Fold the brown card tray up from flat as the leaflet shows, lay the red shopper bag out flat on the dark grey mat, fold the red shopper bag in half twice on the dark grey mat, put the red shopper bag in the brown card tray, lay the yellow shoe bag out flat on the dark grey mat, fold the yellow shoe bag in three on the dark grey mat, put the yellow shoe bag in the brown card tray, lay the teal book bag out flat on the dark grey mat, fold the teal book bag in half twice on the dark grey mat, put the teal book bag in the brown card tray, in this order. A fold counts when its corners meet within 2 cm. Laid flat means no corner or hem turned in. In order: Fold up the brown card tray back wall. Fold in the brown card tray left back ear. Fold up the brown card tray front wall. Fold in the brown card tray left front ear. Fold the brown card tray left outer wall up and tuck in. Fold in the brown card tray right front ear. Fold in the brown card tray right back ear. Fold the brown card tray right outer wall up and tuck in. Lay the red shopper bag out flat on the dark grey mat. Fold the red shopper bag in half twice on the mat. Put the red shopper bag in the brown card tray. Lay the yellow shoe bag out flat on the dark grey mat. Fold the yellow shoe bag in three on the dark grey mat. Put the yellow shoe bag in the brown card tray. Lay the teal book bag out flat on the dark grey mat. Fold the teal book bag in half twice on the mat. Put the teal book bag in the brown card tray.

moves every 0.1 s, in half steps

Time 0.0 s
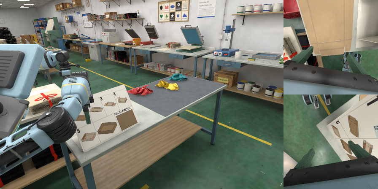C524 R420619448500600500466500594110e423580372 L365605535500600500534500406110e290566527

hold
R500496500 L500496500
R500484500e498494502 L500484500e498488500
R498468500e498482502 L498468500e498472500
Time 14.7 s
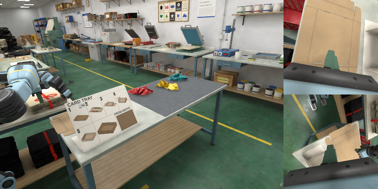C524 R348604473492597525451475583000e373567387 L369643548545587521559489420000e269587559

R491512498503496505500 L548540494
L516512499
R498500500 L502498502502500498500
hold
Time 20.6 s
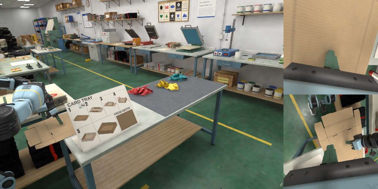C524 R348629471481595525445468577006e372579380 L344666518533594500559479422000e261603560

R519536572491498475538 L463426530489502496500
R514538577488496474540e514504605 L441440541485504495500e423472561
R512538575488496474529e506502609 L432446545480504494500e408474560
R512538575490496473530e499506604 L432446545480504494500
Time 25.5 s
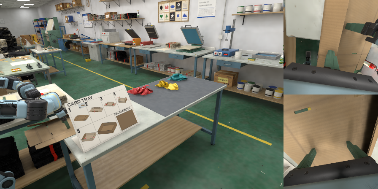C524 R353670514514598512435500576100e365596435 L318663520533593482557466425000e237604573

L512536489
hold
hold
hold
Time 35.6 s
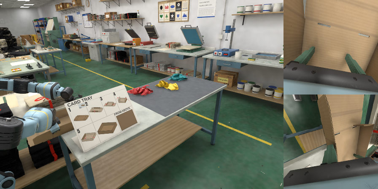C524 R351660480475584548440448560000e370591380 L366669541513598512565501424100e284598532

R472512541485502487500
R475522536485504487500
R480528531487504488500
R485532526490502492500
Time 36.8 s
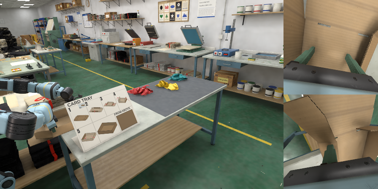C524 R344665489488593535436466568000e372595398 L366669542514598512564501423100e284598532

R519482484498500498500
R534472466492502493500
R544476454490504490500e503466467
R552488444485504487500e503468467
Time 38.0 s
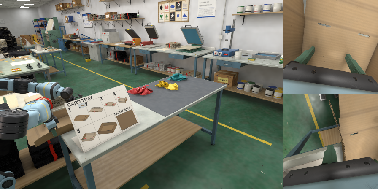C524 R355661468498599516435486575000e372587387 L366669542514598512564501423100e284598532

R469524439477500509500
R450514465487500505500
R439506490494500501500
R437504509
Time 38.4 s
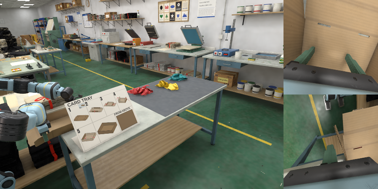C524 R343664462495600507436491576000e372588387 L366669542514598512564501423100e284598532

R438502527
R445502542e506514566
R458502556500500502500e505512573
R470502563503500504500e500512567
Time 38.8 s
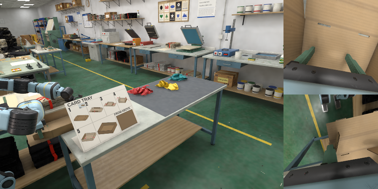C524 R332664471494600508436491576000e373592400 L366669542514598512564501423100e284598532

R488502570508500507500
R503502573510500510500
R521504569513500512500
R536502564515500511500
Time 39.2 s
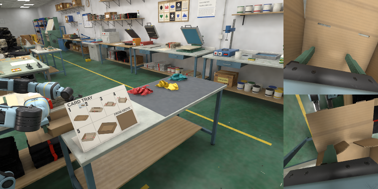C524 R333664485489598514437482575000e372594409 L366669542514598512564501423100e284598532

R552502553513500512500
R559502539510500510500
R558502525508500507500
R553502511
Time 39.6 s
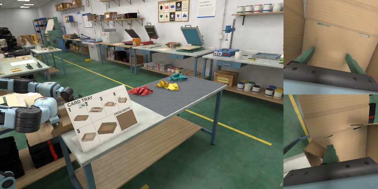C524 R345664494482596522438471573000e372594408 L366669542514598512564501423100e284598532

R552502504
R549502500
R531502500
R504500501500504502500
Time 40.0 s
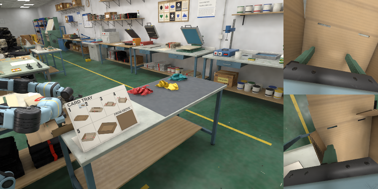C524 R353664494481596522438471573000e372594407 L366669542514598512564501423100e284598532

R458498496495524503500
R421496486487546507500
R414496471483558506500e500502508
R431498453480562502500
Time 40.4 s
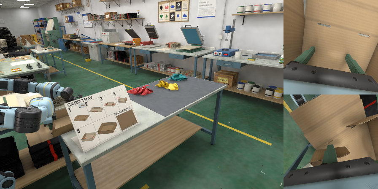C524 R337662489486597519469478592000e372594407 L366669542514598512564501423100e284598532

R452500436477568499500
R476502425478568501500
R497504419485568507500
R517506425495562517500
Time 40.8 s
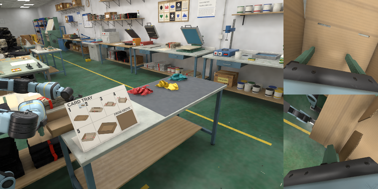C524 R332662472490599512519490598000e372595400 L366669542514598512564501423100e284598532

R530510439508552529500
R537512451519546541500
R539512463526540546500
R541514471528538545500
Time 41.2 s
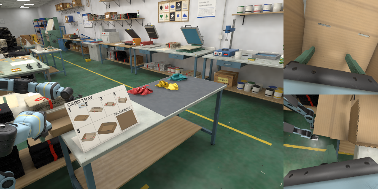C524 R340665462469589533554488584000e367593373 L366669542514598512564501423100e284598532

R532522485525534540500
R516532499519528533500
R499542515512522526500
R487548525504516522500e502528520
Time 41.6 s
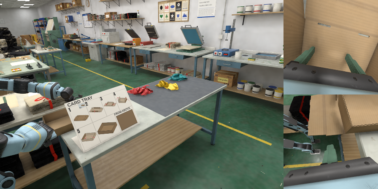C524 R342672463458575550572494570000e362595365 L366669542514598512564501423100e284598532

R478550531502514518500
R476546532503512514500
R472534532502506510500
R470518535
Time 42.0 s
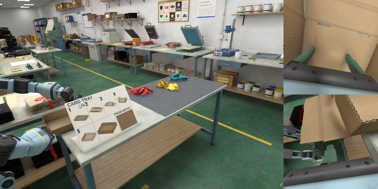C524 R336680470454570554576499565000e363603371 L366669542514598512564501423100e284598532

R477498527
R487480515
R495464505502502498500
R498458502505502493500
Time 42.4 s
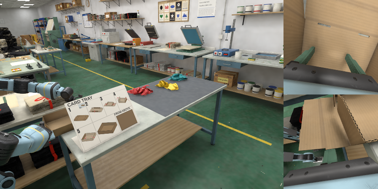C524 R333676472455571555577499564000e364602373 L366669542514598512564501423100e284598532

R496456503509500484500
R497458505512500477500
R500460508512500471500
R504464511512502467500
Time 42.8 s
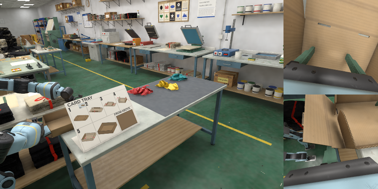C524 R333667473471574561575479563000e363598369 L366669542513598511563501422100e284598533

R506466517511504465500
R508470521509504465500
R512470526507506466500
R510470531504508471500
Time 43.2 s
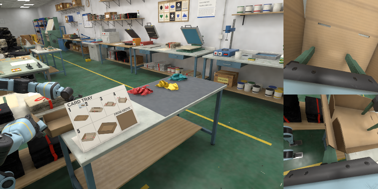C524 R335662476493576564569457558000e362601369 L366669542513598511563501422100e284598533

R500468539498506482500e512518547
R494466548492506489500e521514569
R488464551485506495500
R486464550482506500510
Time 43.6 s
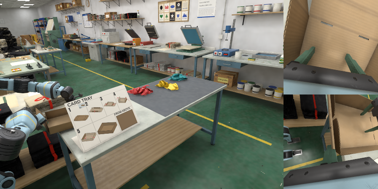C524 R332656484499583556571461559000e366604381 L367668543515598512562500422099e284597534

R488460541478506504509
R493452536475504509522
R499460523473502516500
R504466520474500522526
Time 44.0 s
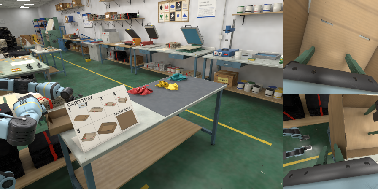C524 R330648489491592538575482563028e370601398 L367669542514598512563501423100e284598532

R512482518476500523500
R521494520482500520518
R523512522490500512500
R523526522495500505500
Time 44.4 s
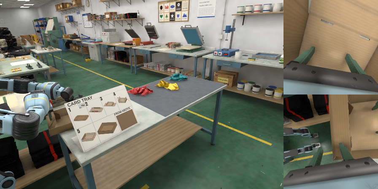C524 R333648492479594527577499564053e371599404 L367669542514598512563501423100e284598532

R515538513498500502500
R506542507
R503544505
R503546505
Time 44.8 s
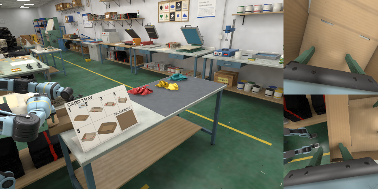C524 R335653493480594528577498564052e370602405 L367669542515598513563501423100e284598532

R501542504498498502503
hold
hold
hold
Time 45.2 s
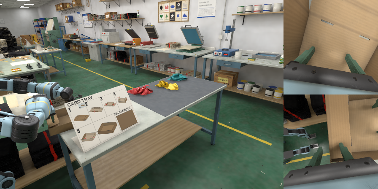C524 R334654493481594529577496564054e370602404 L367669542515598513564501423100e284598532

hold
hold
hold
R503538505
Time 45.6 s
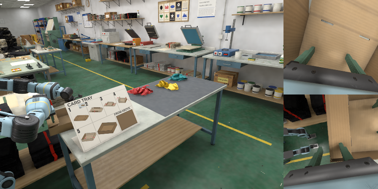C524 R334654493481594529577496564054e370603404 L367669542515598513564501423100e284598532

hold
hold
hold
hold
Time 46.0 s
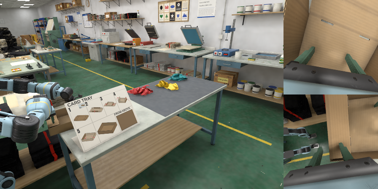C524 R334655493480594528577497564053e369603404 L367669542515598513564501423100e284598532

hold
hold
R500522518495506505506
R496512529495512505510
R492504539499514504500
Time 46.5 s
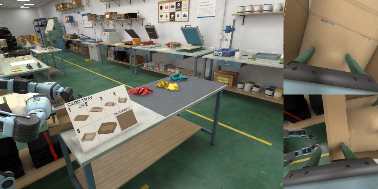C524 R334654495481594528580498560063e369603407 L367669542515598513564501423100e284598532

R487492533499512504500
R486484523498510502500
R491482514498506502490
R493492506500502502500e502492508
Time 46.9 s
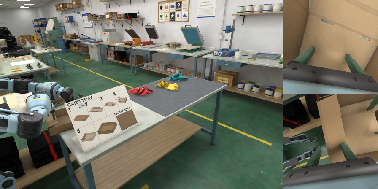C524 R331651501482594529585499553061e369603412 L367669542514598512564501423100e284598532

R491506498500500502490
R493522495
R495534497498500502504
R502540500
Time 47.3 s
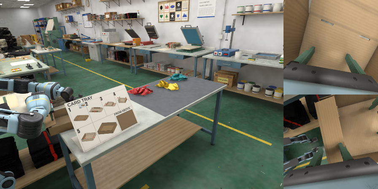C524 R330653500482594530585499553055e369604412 L367669542514598512564501423100e284598532

R504540501
R502528502
R502524500
hold
